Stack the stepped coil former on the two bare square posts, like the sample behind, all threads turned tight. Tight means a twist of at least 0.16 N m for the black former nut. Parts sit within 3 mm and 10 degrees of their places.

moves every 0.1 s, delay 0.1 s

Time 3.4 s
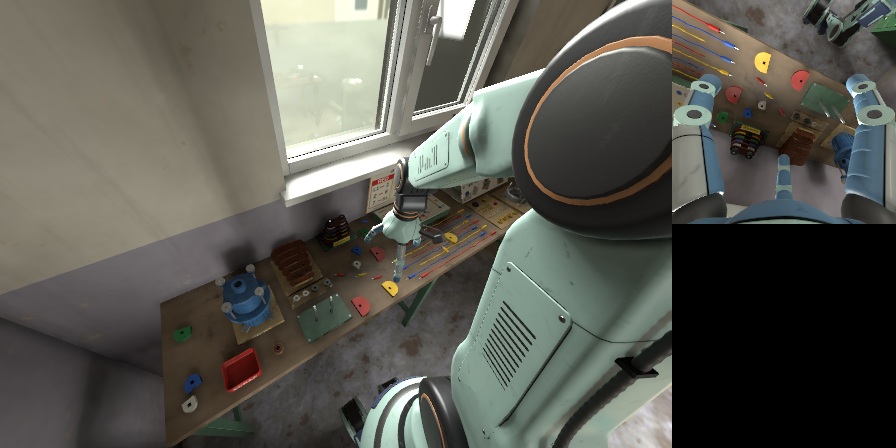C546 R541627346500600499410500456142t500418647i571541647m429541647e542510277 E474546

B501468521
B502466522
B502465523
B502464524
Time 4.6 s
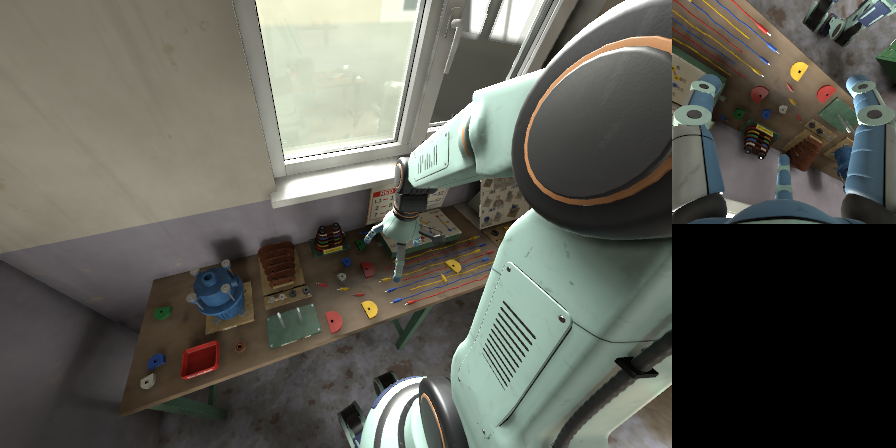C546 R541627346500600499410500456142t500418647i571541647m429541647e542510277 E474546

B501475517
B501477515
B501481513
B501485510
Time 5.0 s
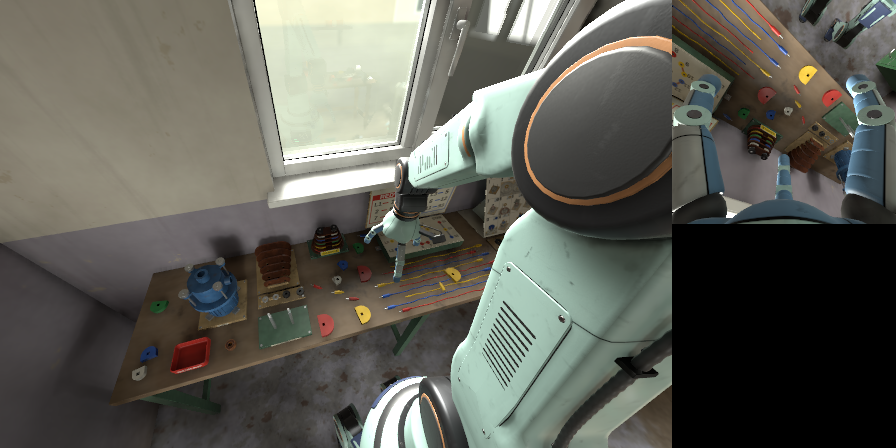C546 R541627346500600499410500456142t500418647i571541647m429541647e542510277 E474546

B500488507
B500492505
hold
hold
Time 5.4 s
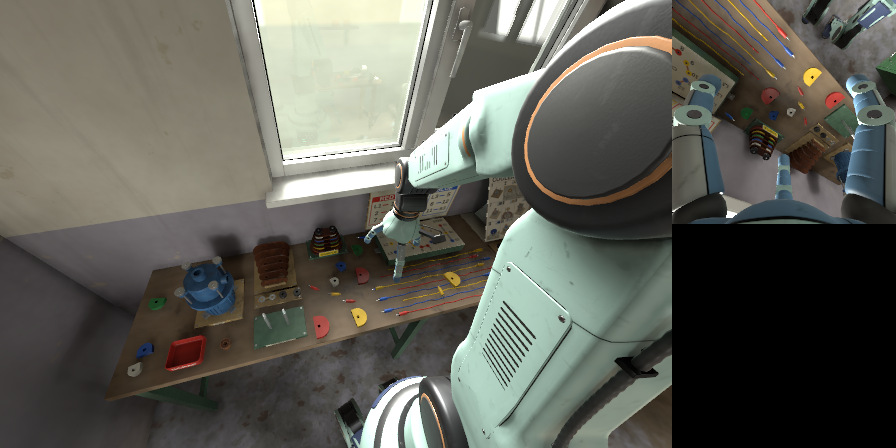C546 R541627346500600499410500456142t500418647i571541647m429541647e541510277 E474546

hold
hold
hold
hold
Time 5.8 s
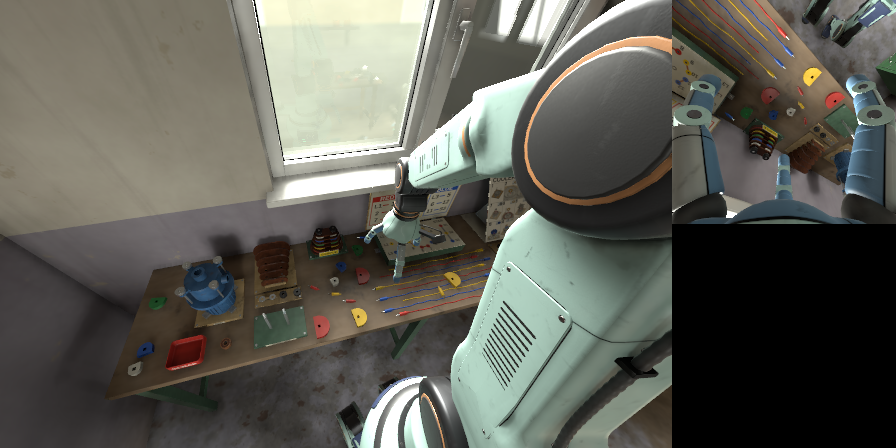C546 R541627346500600499410500456142t500418647i571541647m429541647e542510277 E474546

hold
hold
R500504499e500504500
R501511499e500511500
R501518499e500519499
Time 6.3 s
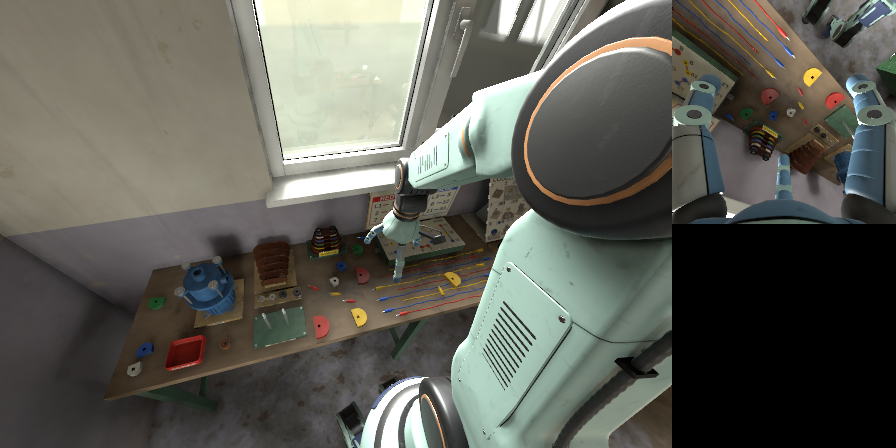C546 R541628345500600499410500456142t500418647i571541647m429541647e542510277 E474546

R500522499500500500500e499523500
R500523500e499523501
R500522501e500522500
R500521501e500521499
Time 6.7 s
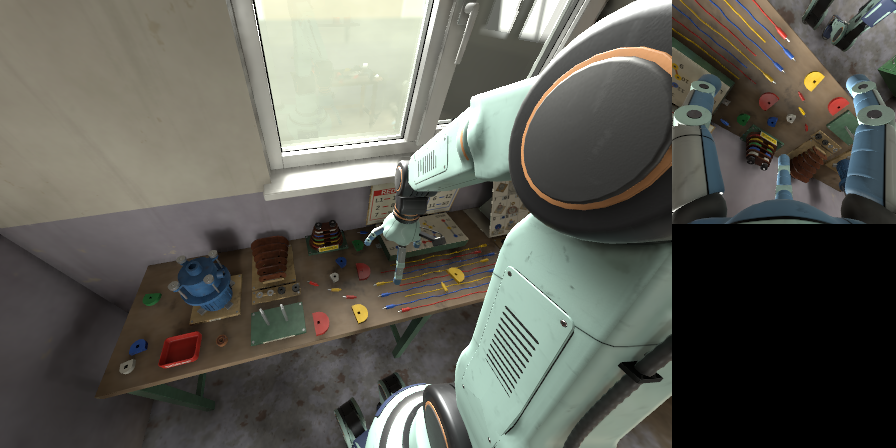C546 R541628345500600499410500456142t500418647i571541647m429541647e542510278 E474546

R499519500e500520499
R499518500e500519499
R500518501e500519499
R500519501e499519500
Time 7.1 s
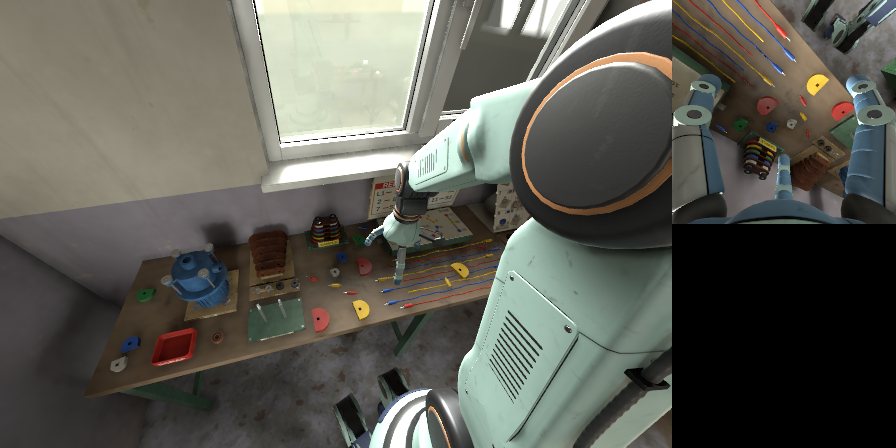C546 R541628345500600499410500456142t500418647i571541647m429541647e542510277 E474546

R500517501e499519498
R500510500e500515496
hold
hold
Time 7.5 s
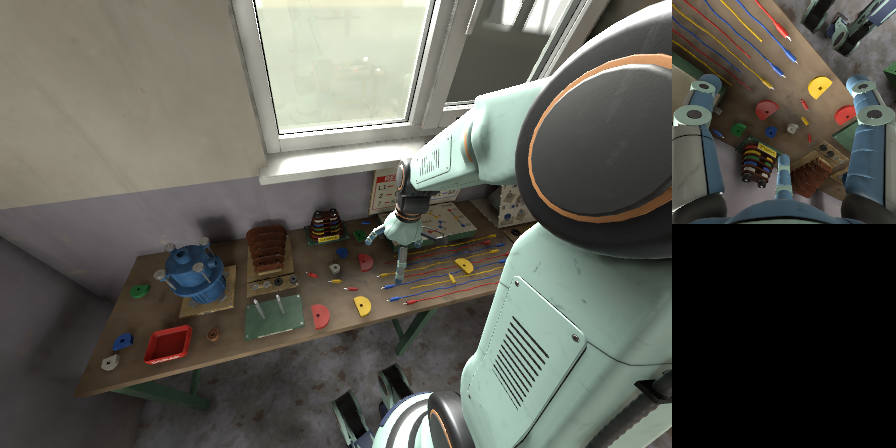C546 R542627344500600499410500456142t500418647i571541647m429541647e542511276 E474546

hold
hold
hold
R495500502501498500500t500509500i492495500m508495500
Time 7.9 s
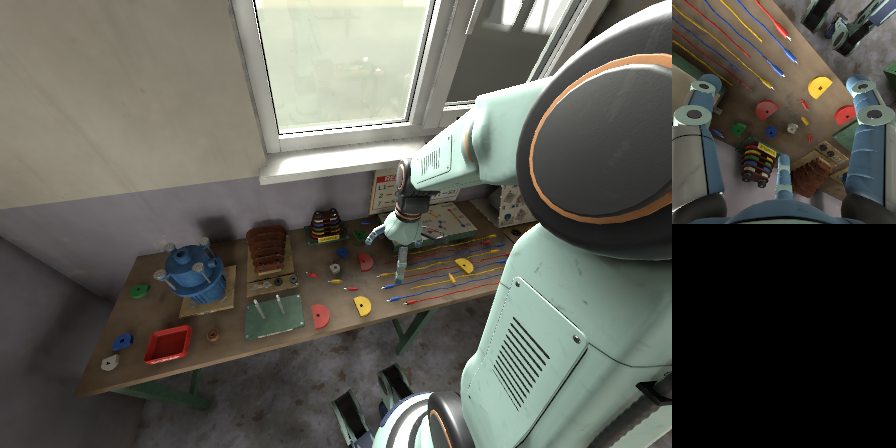C546 R542627344500600499410500456142t500418647i571541647m429541647e542511275 E474546

R489500505501496500500t500512500i490494500m510494500
R481500509501494500500t500511500i490495500m510495500
R474501512501491500500t500508499i491495499m509495499
R470501514502489501500t500506500i491495500m509495500
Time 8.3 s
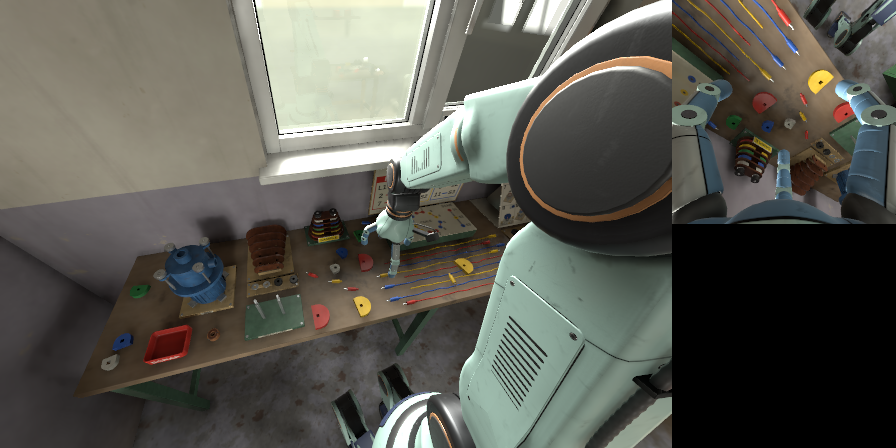C546 R535627347500600500414500450123t500430647i560535647m440535647e541511277 E474546

R468500514502489501500t500505500i491494500m509494500
R468500514502489500500t500506500i490494500m510494500
R468500514502489500500t500507500i490494500m510494500
R468500515502488501500t500508500i490495500m510495500
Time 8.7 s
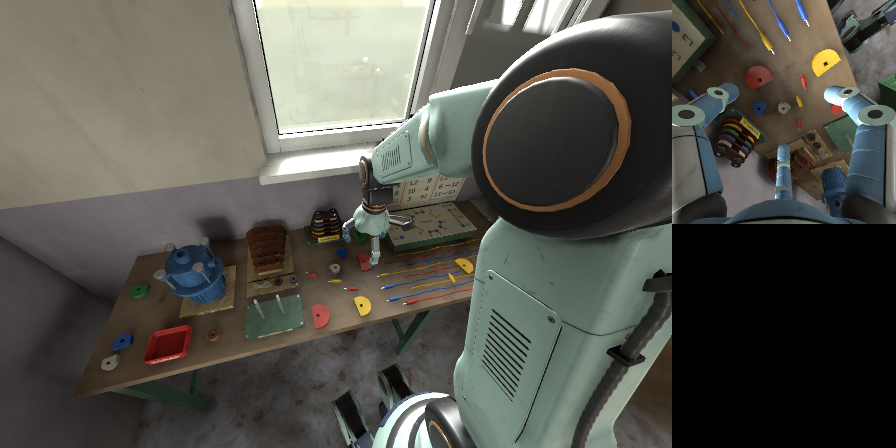C546 R521627353500600503423502436101t500438647i549528647m451528647e538513281 E474546

R468500515502488501500t500508500i490494500m510494500
R467500514502489500500t500508500i490494500m510494500
R468500514502489500500t500508500i490494500m510494500
R468501514502489501500t500509500i489494500m511494500
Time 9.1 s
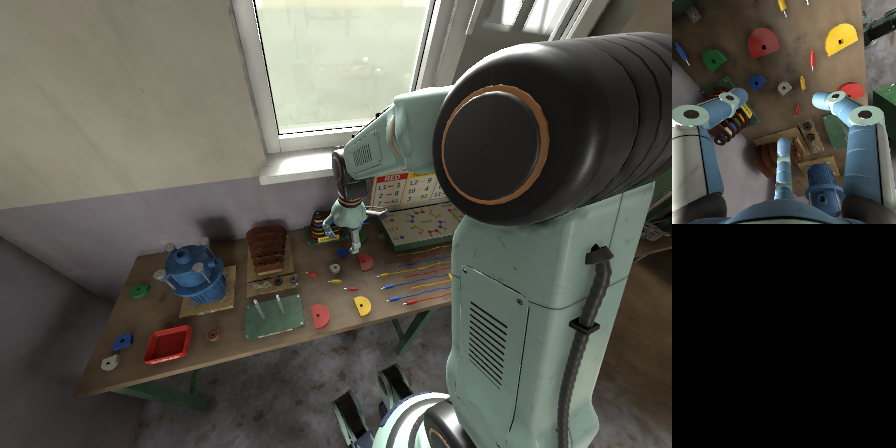C546 R507627360500600505436504423076t500448647i537521647m463521647e534516287 E474546

R469502514503489501500t500511500i489494500m511494500
R469504515503489500500t500512500i489494500m511494500
R468507515502489499500t500512500i490494500m510494500
R468508514502489500500t500512500i495497500m505497500
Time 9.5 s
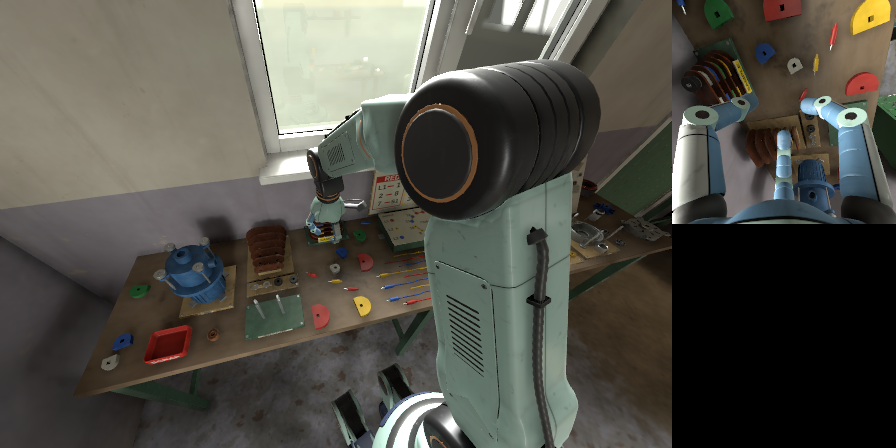C546 R493628367499600508450507414049t500461647i525514647m475514647e529520293 E474546

R469508514503488500500t500513500i496498500m504498500
R470508514503488500500t500504500i497498499m503498499
R469508514502489500500t500507497i488493495m512493495
R469508514502489499500t500504500i499500500m501500500
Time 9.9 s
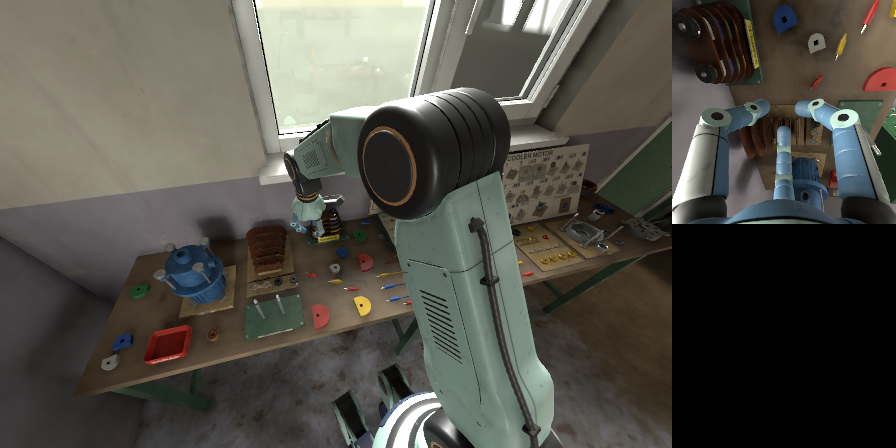C546 R479632373498599511466510406033t500472647i519511647m481511647e522526300 E474546

R468508514503489499500t500508498i493496497m507496497
R468508514503489500500t500513495i488493493m512493493
R469508514503489500500t500500501i504502502m496502502
R469508515503489499500i508505503m492505503
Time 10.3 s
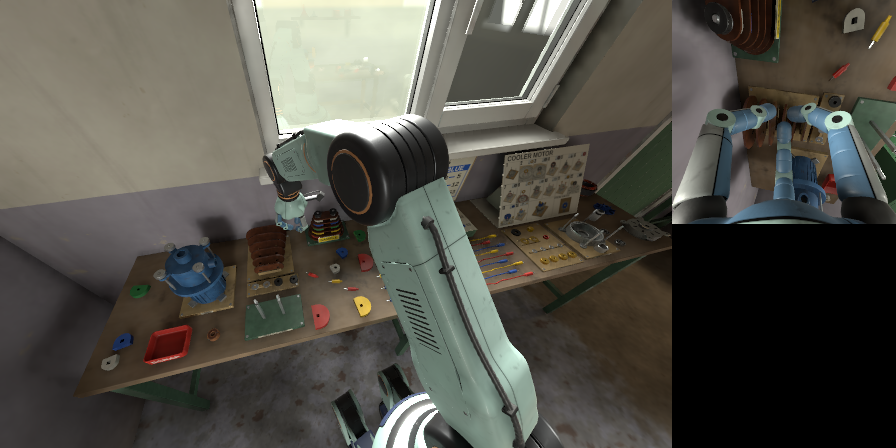C546 R465635379497599514483513402009t500484643i509505642m491505642e514534306 E474546

R469508515503489499500
R469509514502489499500
R469508514502488499500
R469508514503489498500
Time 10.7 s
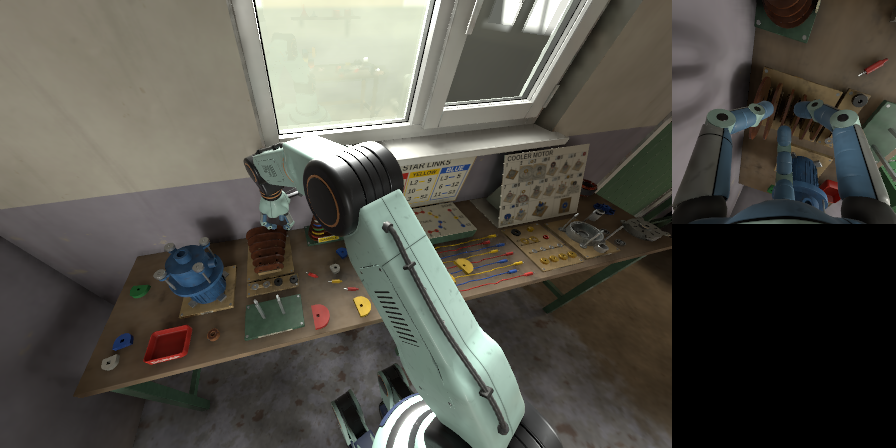C546 R451639385496599516500516401029t500477647i519511646m481511646e506545311 E474546

R469508514503489499500
R470508514503489499500
R473508512503490499500
R480507508502493499500
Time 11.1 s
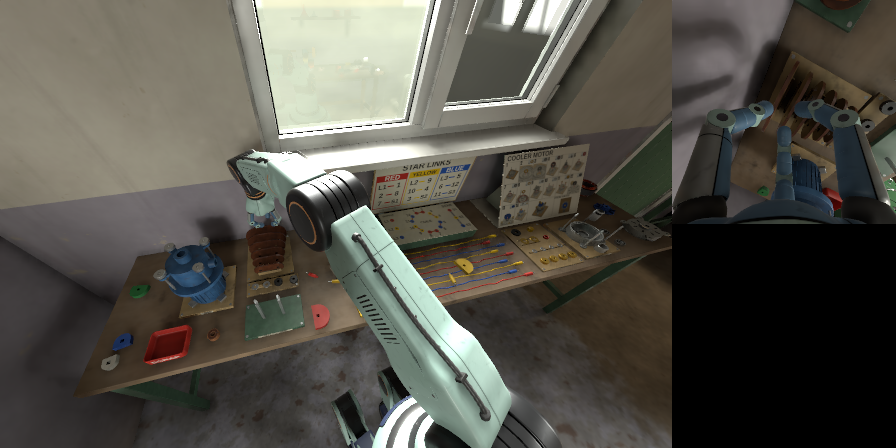C546 R438643391496598519517520404030t500477647i519512646m481512646e498558315 E474546

R489505506501496500500
R495504503
R498503501
hold
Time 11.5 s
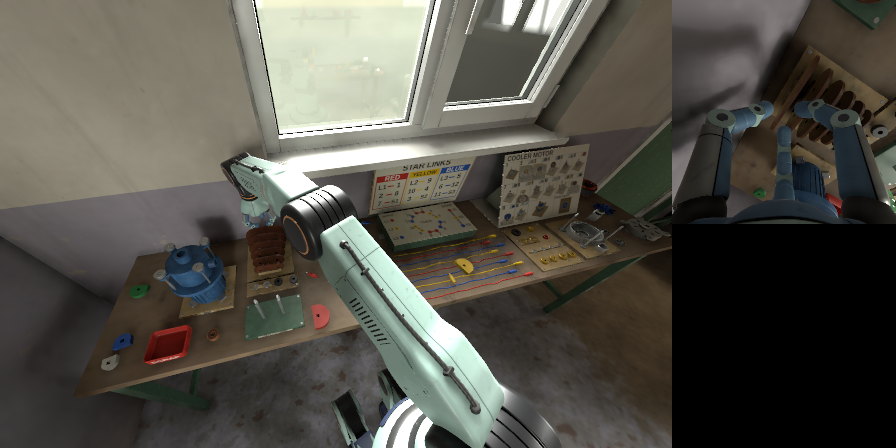C546 R433645393495598520523521405030t500477647i519512646m481512646e494567317 E474546

hold
hold
R500504500
R500508500
R499512500500499500500
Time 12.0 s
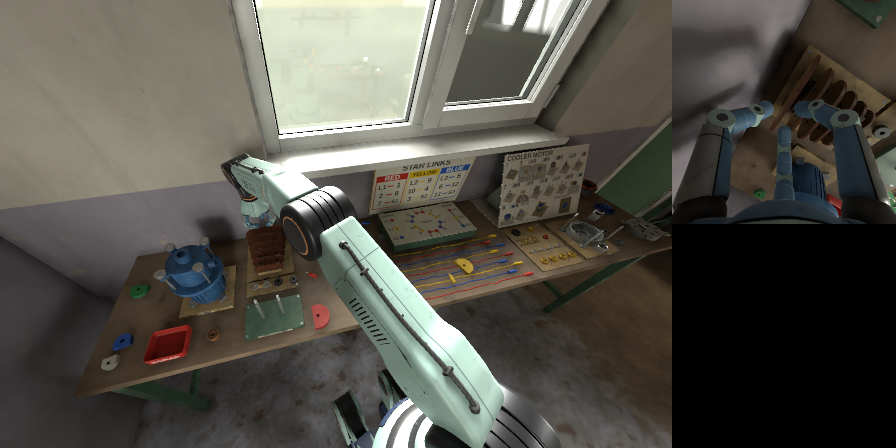C546 R433646394495598520523521405030t500477647i519512646m481512646e494567317 E474546

R499514501
R499514501
R500511500
R500508500
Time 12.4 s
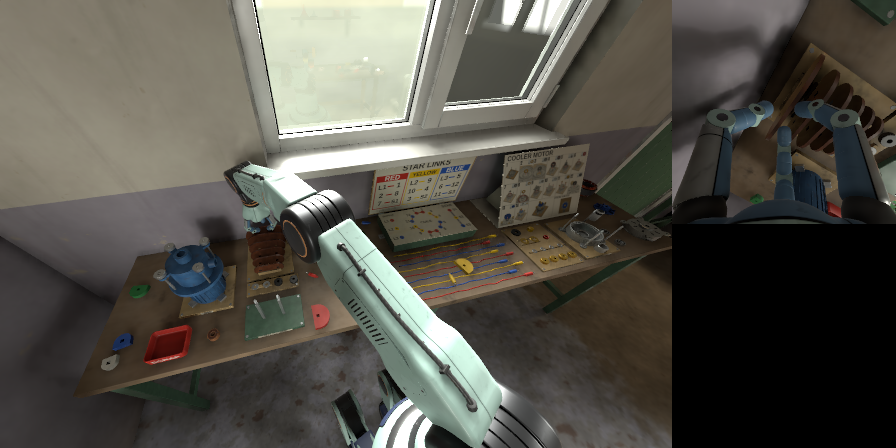C546 R433652394495598520523521405030t500477647i519512646m481512646e493570318 E474546

R500505500t500506499i497498500m503498500
R500502499t500506499
R500501498t500505500i497498500m503498500
Rt500504500i496498500m504498500
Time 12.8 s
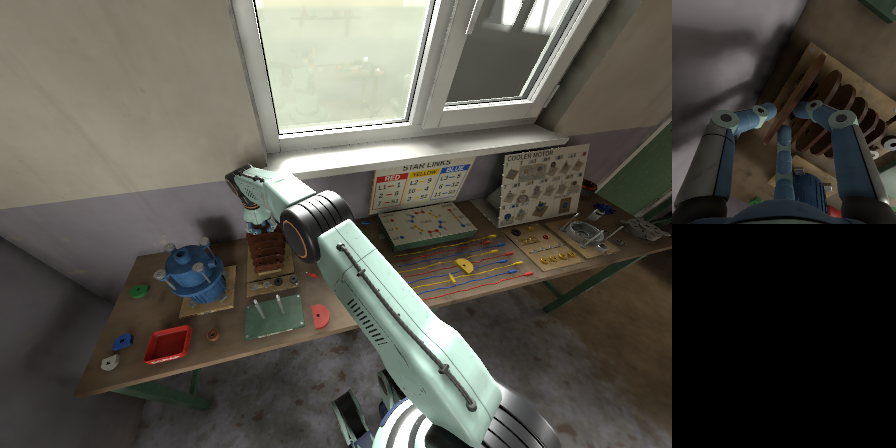C546 R433654393495598520523521405023t500482646i517510646m483510646e493570318 E474546

Rt500504500i496498500m504498500
Rt500504500i496498500m504498500
Rt500504500i496497500m504497500
Rt500504500i496497500m504497500
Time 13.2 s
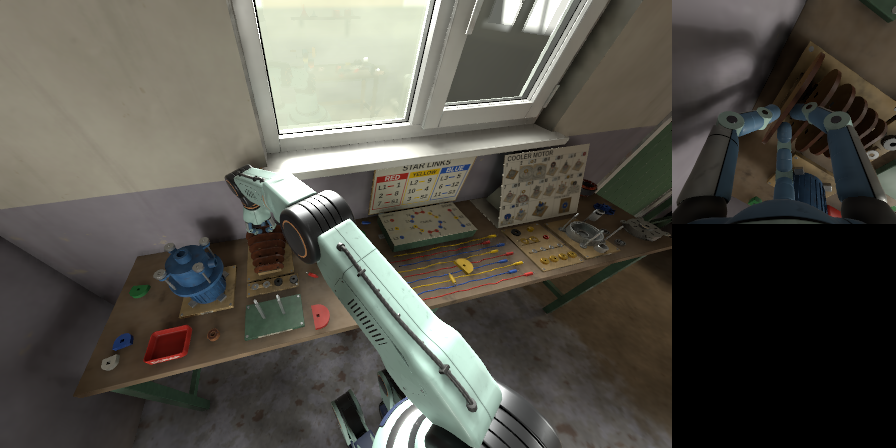C546 R433654393495598520523521405014t500487646i513508646m487508646e493570318 E474546

Rt500504500i496497500m504497500
Rt500499500i496497500m504497500
Ri495497500m505497500
Ri495496499m505496499
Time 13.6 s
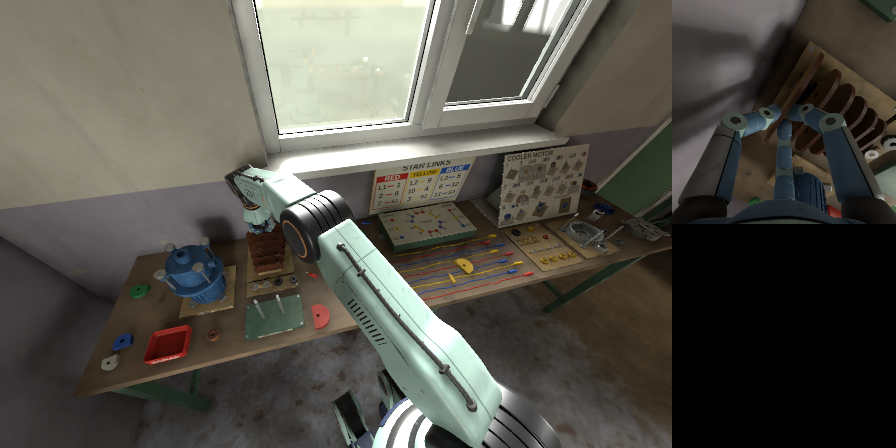C546 R433654393495598520523521405009t500487647i510506647m490506647e493570318 E474546

Ri494496499m506496499
R500499500t500509496i491494494m509494494
R500497500t500520489i479487483m521488483
R500494500t500529481i469482470m531482470
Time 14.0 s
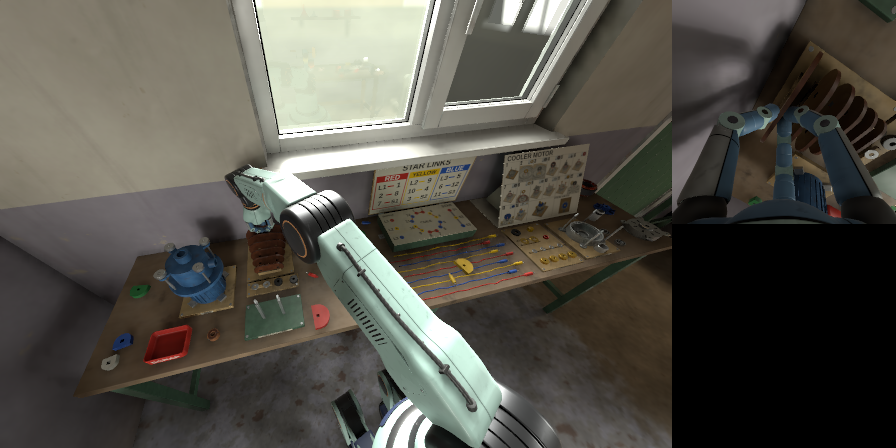C546 R433654393495598520523521405003t500486647i506504647m494504647e493570318 E474546

R501488499502500500500t500530480i468481468m532481468
R501484498504500501500i469481469m531481469
R501483495508500502500
R502485491512501503500
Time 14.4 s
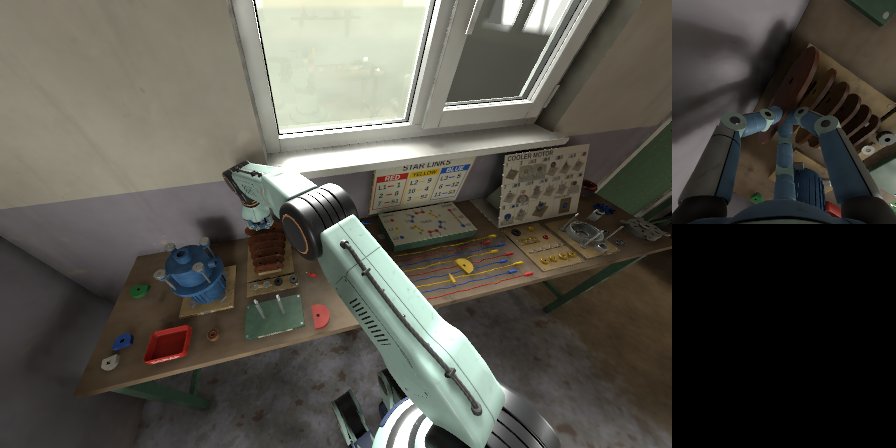C546 R433648393494597524523525406000t500490645i505504646m495504646e494565316 E474546

R503486487516501504500
R505487484518500504500
R506488478519500504500
R507489473518500504500
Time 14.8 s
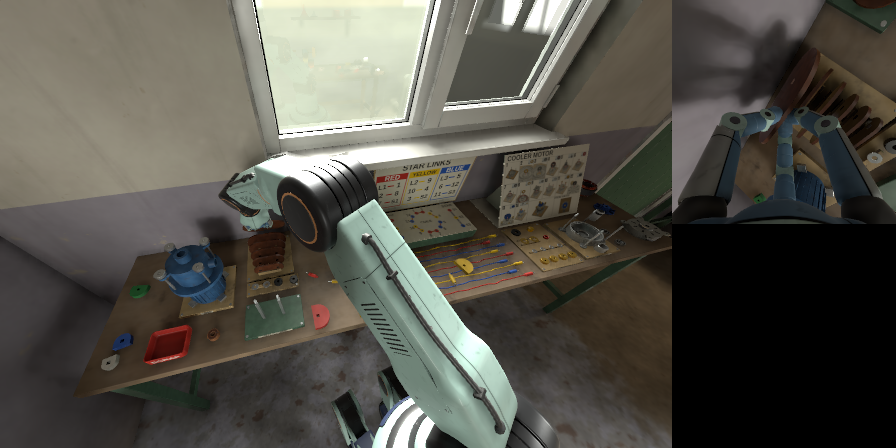C546 R435642387489587547520549415000t500490645i505504646m495504645e498548307 E474546

R508490468517500504500
R510491466517501504500
R511494461517501504500
R512496456517500504500
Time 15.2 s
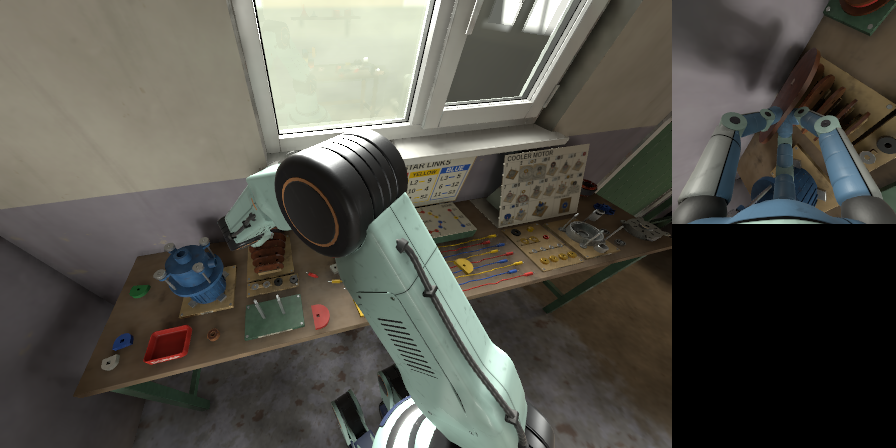C546 R439638373484571568517570431000t500490645i505504646m495504645e502534296 E474546

R512497452517500504500
R513498449517500504500
R514499448517501504500
R514500447516501504500
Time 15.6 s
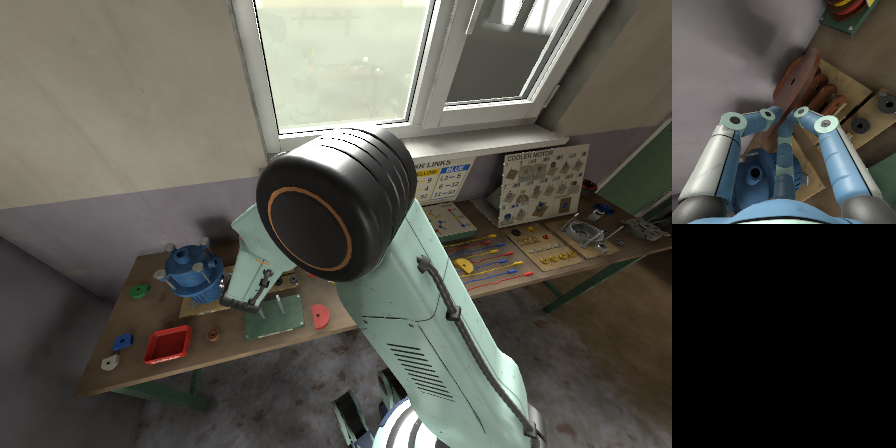C546 R444636352479551584512586451000t500490645i505504646m495504645e502529287 E474546

R513503448516501504500
R513505448516501504500
R513506448517501504500
R512507449517501503500
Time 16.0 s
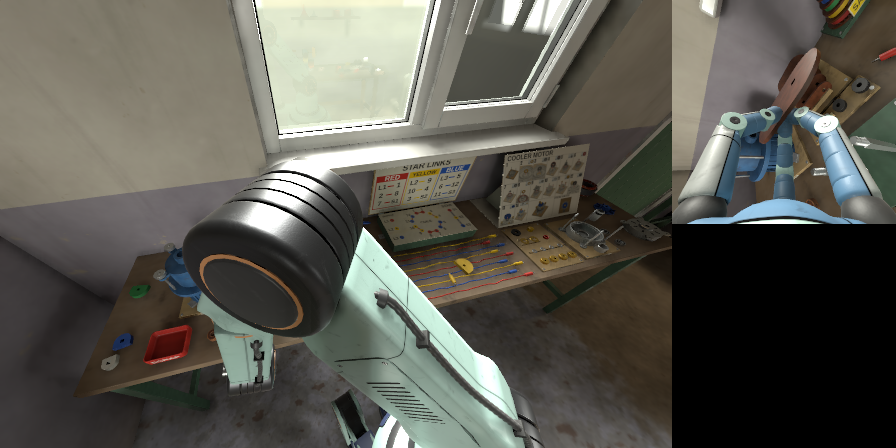C546 R450636329477528593506596473000t500490645i505504646m495504645e491533278 E474546

R510511457516501503500
R508514467515501503500
R506515480512501502500
R503513491508501502500
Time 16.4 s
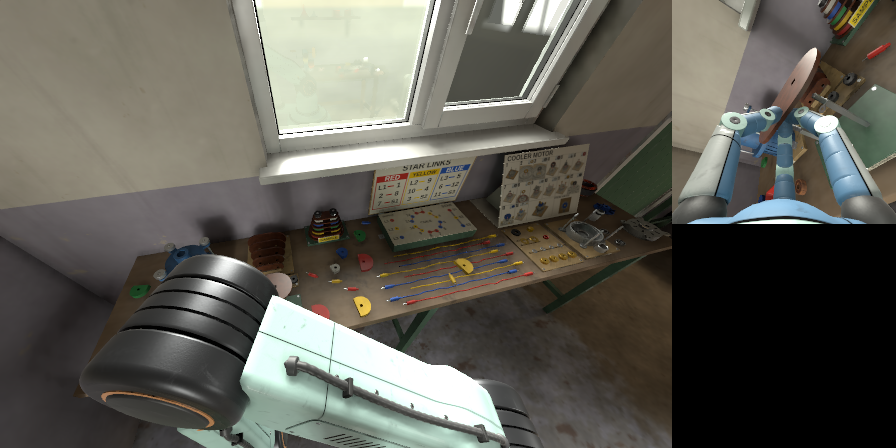C546 R455640312476505597501600495000t500490645i505504646m495504645e474548266 E474546

R501508497
R500504500
R500502500
hold
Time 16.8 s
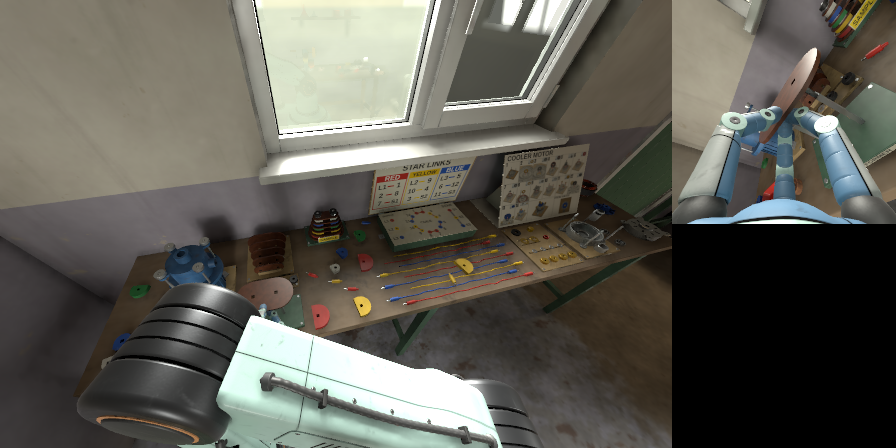C546 R455642310476500597500600500000t500490645i505504646m495504645e468556264 E474546

hold
R501502500501500499500
R501504500
R500505500500499499500
R500506500500499499500
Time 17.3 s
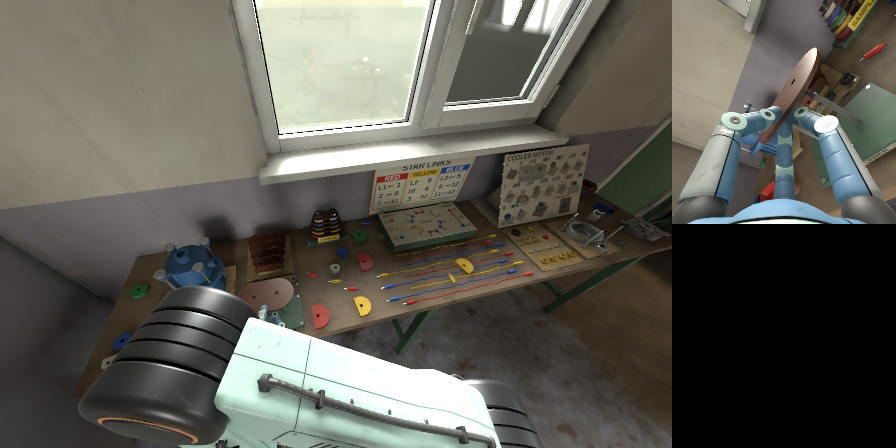C546 R455644310476499597501600501000t500490645i505504646m495504645e468558264 E474546

R501506500
R501506500
R500506500499500499500
R500507500497500499500
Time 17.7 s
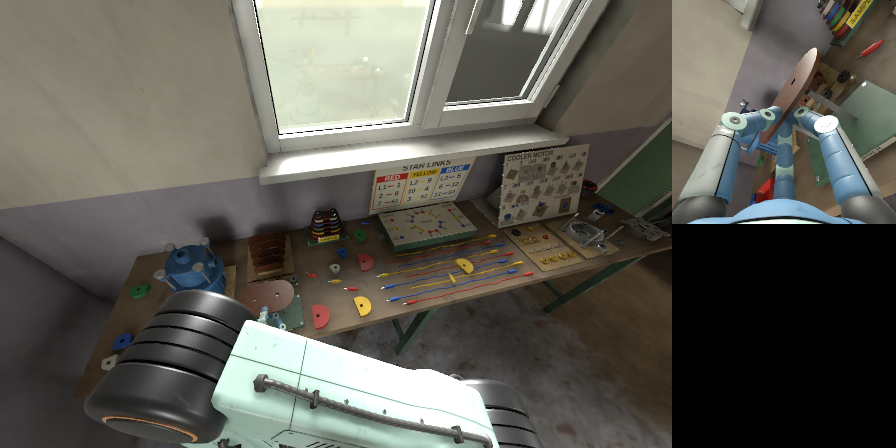C546 R455646310476500597501600501000t500490645i505504646m495504645e466560264 E474546

R500508500495500499500
R500509500494500498500
R500510500495500498500
R500512500497500499500
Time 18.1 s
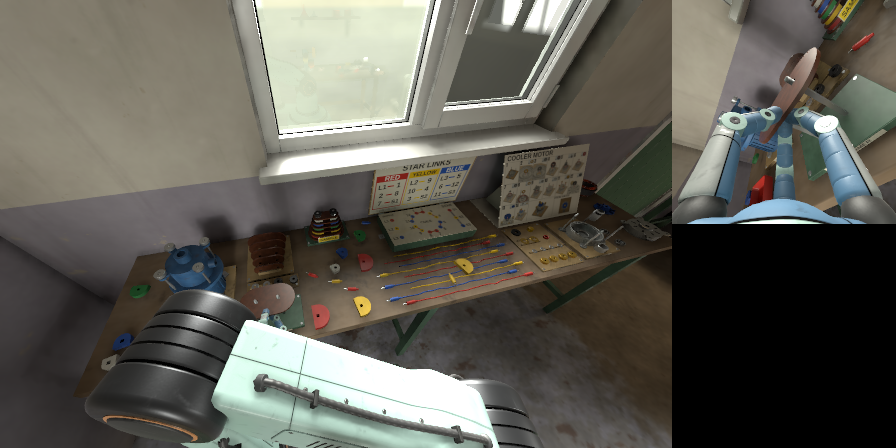C546 R455650310476507597504600494000t500490645i505504646m495504645e467560265 E474546

R500516500498500500500
R500520501
R500522501499500500500
R500522500
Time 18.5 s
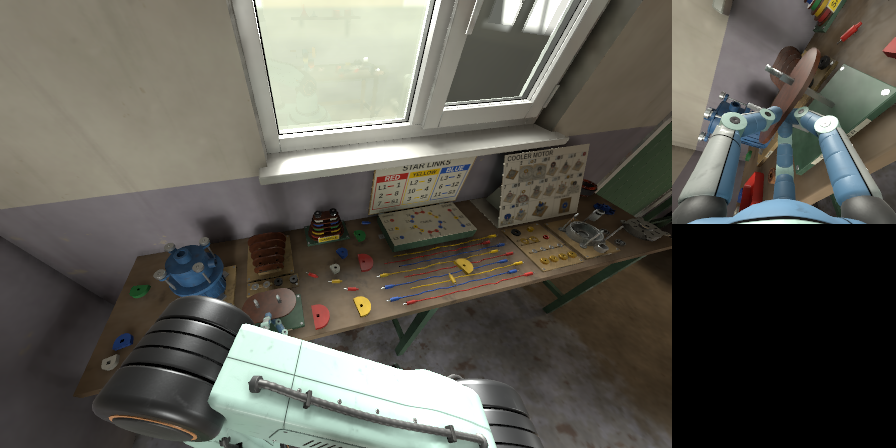C546 R455657310476510597504599491000t500490645i505504646m495504645e464565265 E474546

R500521501499500500500
R500519501
R500513501499500500500
R500507501
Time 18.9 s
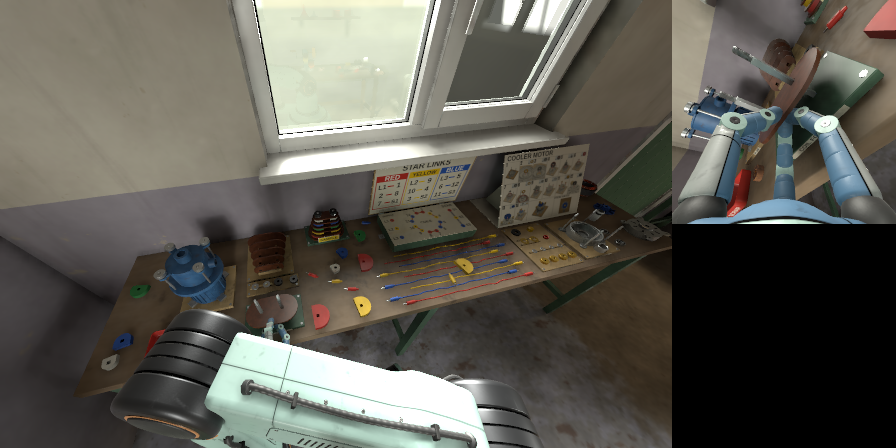C546 R455666310476511596504599490000t500490645i505504646m495504645e461574265 E474546

hold
hold
hold
R500500500498500499500t500514492i483489487m517489487
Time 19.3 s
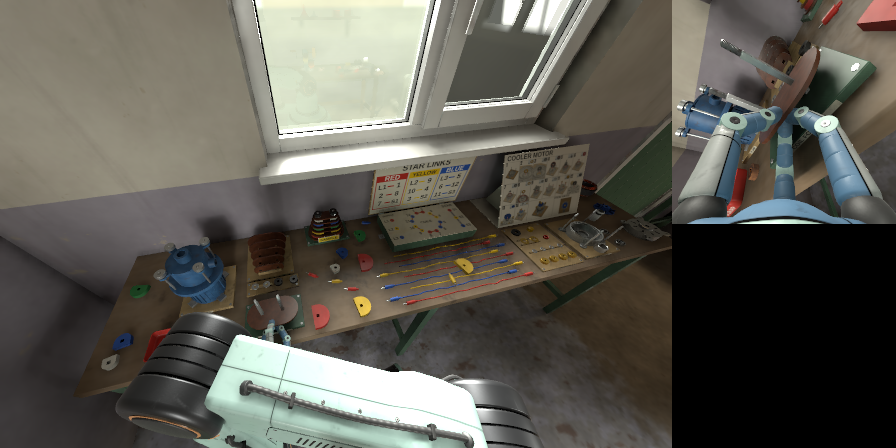C546 R455668310476511596504599489000t500490645i505504645m495504645e461575265 E474546

R500500500497500499500t500500499i499500500m501500500
R500500500495500499500t500498500i502501500m498501500
R500501500492500498500t500496500i503502500m497502500
R500501498490500497500t500495500i506503500m494503500
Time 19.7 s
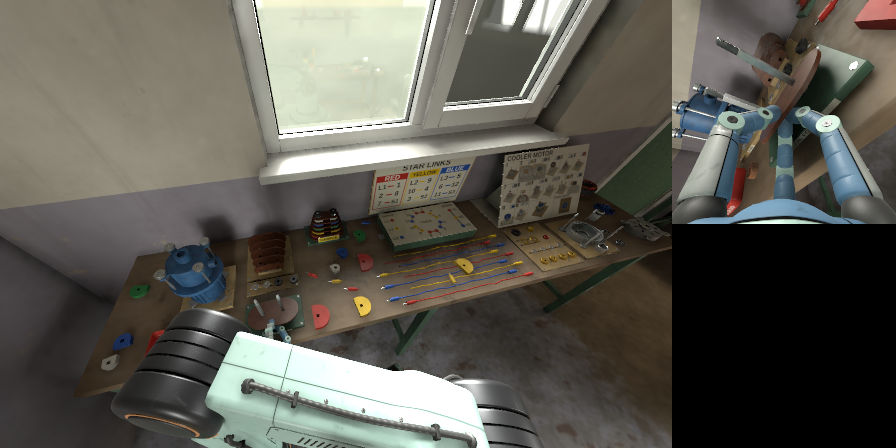C546 R455669310476518595506598483005t500487646i507506646m493506646e462573265 E474546

R501501495488500497500t500494500i506502500m494502500
R502500492487500497500t500498500i506502500m494502500
R502499491487500497500t500500501
R502499493490500498500
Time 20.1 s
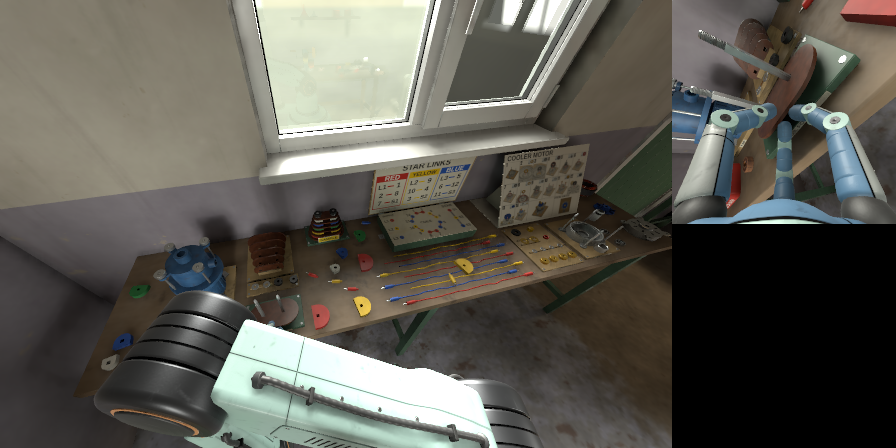C546 R456669307477535591511593466017t500482646i513509646m487508646e466562266 E474546

R501499495493500499500
R500500497496500499500
hold
hold
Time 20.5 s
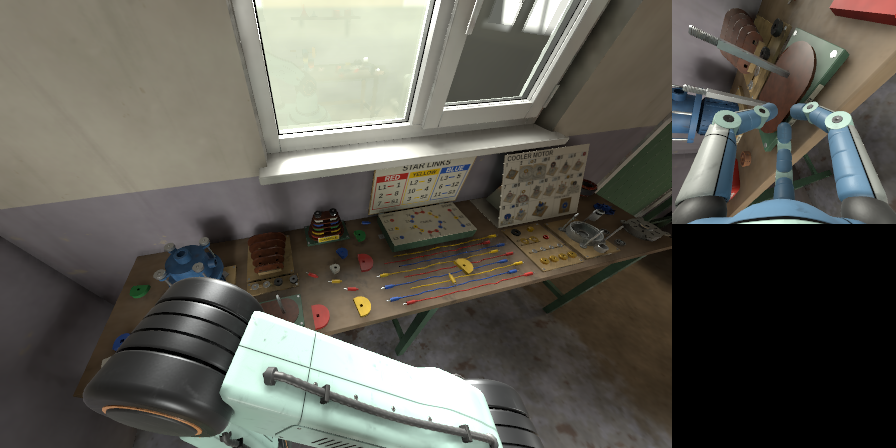C546 R456669305478544587512590458018t500483647i514509646m486509646e469556265 E474546

Rm500500501
R500500499
R501499497497500499500
R503497495495500499500t500494500i506503501m494503500
R510494497492501500500t500482500i516509501m484509500
R518493501490502500500t500476500i522512501m478512500
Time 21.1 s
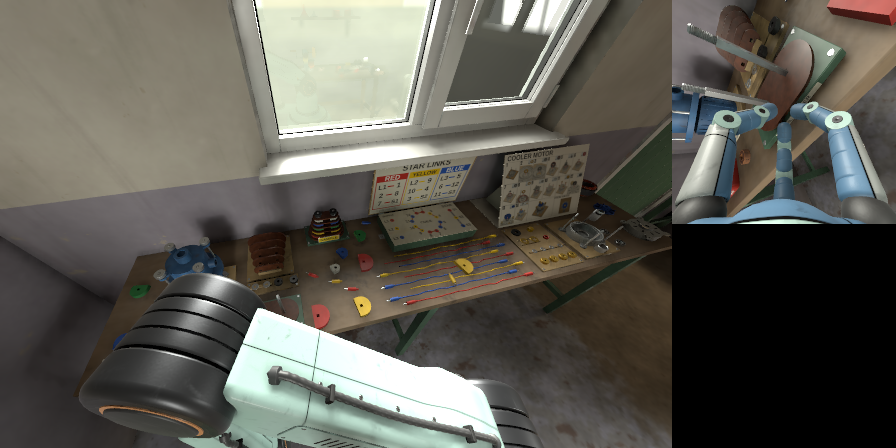C546 R457669304479547585513588454020t500482647i515509646m485509647e471553265 E474546

R524493509489502501500i518510500
R525493515487502501500
R521494515484503499500i504502499
R517495513482503497500
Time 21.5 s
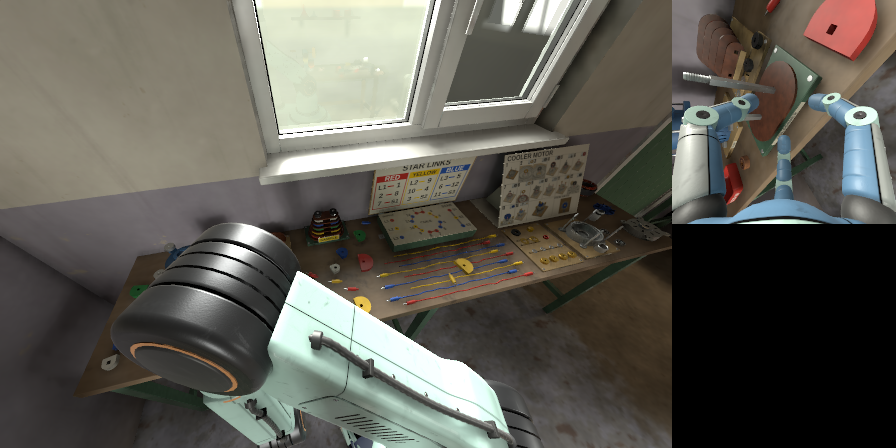C546 R466666307480561577511579440067t500459647i536521647m464521647e481541272 E474546

R514496512481502497500
R513496511481502497500
R512496510482505499500
R511496509483509502500
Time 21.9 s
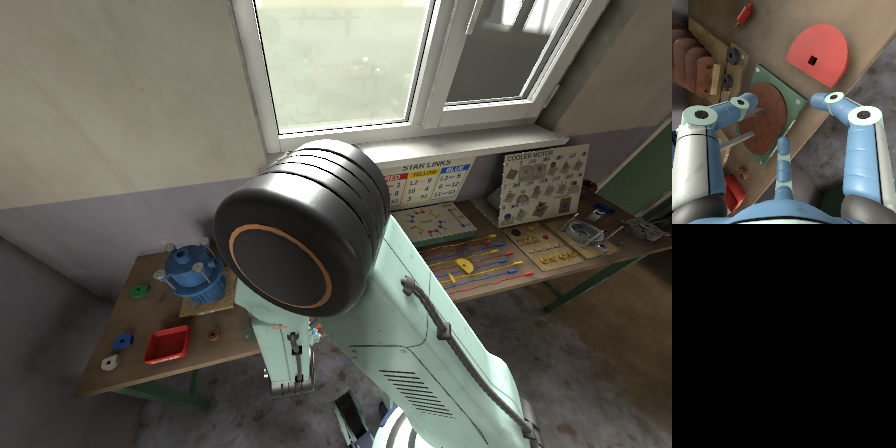C546 R473665312486581557511559420069t500458647i537521646m463521647e499529281 E474546

R509496508487516507500
R508497507490524511500
R507498506492530513500
R507498505493533514500
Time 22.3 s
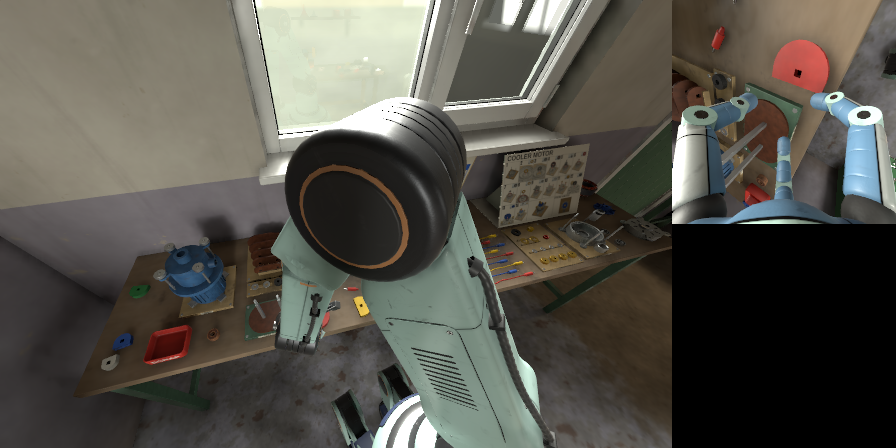C546 R477664315489590542485541410069t500458647i537521646m463521647e509523284 E474546

R507498505494534514500
R507497505494534514500
R507497505493534513500
R507498505492535512500
